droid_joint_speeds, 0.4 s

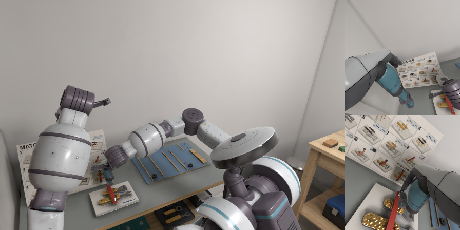R joints 144 2 -100 91 70 -91 108, 745 230 73, 3 0 -100, 95 -31 3, 0, tips 24 42 134, 27 70 136, 9 55 84. L joints 145 68 -55 106 82 -96 38, 659 397 449, 24 -8 -97, -97 -4 -24, 119, tips 22 14 152, 30 -130 154, 6 -130 154. Torso joints 272. Base. Camera -164 690 884, 64 -65 -40, -70 -71 3

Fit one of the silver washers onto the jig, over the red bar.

[-0.01, 0.00, 0.00, 0.01, -0.01, 0.00, 0.01, 1.00, 0.000, 0.000, 0.000, 0.000, 0.000, 0.000, 0.000, 0.000, 0.000, 0.00, 0.00, 0.00, 0.00, 0.00, 0.00, 0.00, 0.00, 0.000, 0.000, 0.000, 0.000, 0.000, 0.000, 0.000, 0.000, 0.000, 0.000, 0.000, 0.000, 0.000]
